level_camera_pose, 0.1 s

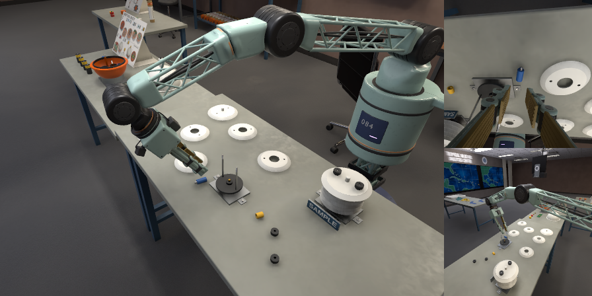R -87 642 733, 52 82 23, -41 0 91, 36. Camera 729, -1 61 79, 100 1 0
R478660433552582523459500591036

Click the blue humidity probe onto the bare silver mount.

R478663433552582523459500591036
